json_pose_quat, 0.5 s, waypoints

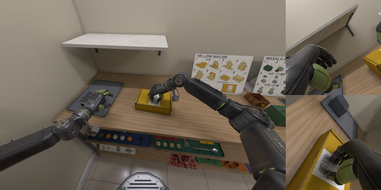R 545 -81 90, 21 -1 -98, 21 98 3, 23, tips 16 28 125, 21 66 125, 4 65 125, -12 66 121, -27 68 109. L 471 185 160, 69 -31 -65, -63 19 -75, 38, tips 15 -20 124, 21 -73 125, 4 -73 125, -13 -74 122, -28 -76 109. Base. Head 0 43. Camera 105 1 542, 73 0 -68, 0 -100 0
{"right": {"position": [0.545, -0.081, 0.090], "rotation": [0.104, 0.105, 0.989, 0.006], "gripper": 0.023, "thumb": [0.016, 0.028, 0.125], "index": [0.021, 0.066, 0.125], "middle": [0.004, 0.065, 0.125], "ring": [-0.012, 0.066, 0.121], "little": [-0.027, 0.068, 0.109]}, "left": {"position": [0.471, 0.185, 0.160], "rotation": [0.211, -0.525, 0.743, -0.358], "gripper": 0.038, "thumb": [0.015, -0.020, 0.124], "index": [0.021, -0.073, 0.125], "middle": [0.004, -0.073, 0.125], "ring": [-0.013, -0.074, 0.122], "little": [-0.028, -0.076, 0.109]}, "base": [0.000, 0.000, 0.000], "head": [0.001, 0.751]}

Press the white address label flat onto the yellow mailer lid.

{"right": {"position": [0.527, -0.079, 0.089], "rotation": [0.102, 0.105, 0.989, 0.007], "thumb": [0.016, 0.028, 0.124], "middle": [0.004, 0.066, 0.125], "ring": [-0.012, 0.066, 0.122]}, "left": {"position": [0.469, 0.234, 0.167], "rotation": [0.216, -0.531, 0.753, -0.324], "index": [0.021, -0.074, 0.125]}}
